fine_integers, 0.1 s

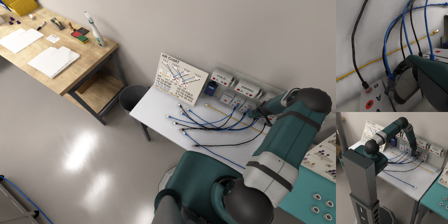R 657 -130 950, 47 -61 -64, -3 71 -70, 2, tips 18 35 106, 18 59 108, 6 45 62. Base. Camera -6 204 1846, 38 22 -90, 50 -86 0
65726,-13032,94955,-2899,24894,-10057,200,1752,3520,10614,1818,5903,10783,639,4535,6205,0,0,0

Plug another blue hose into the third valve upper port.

66264,-12948,95047,-2903,24889,-10077,0,1788,4220,10307,1924,5195,10453,637,4538,6196,18,0,4
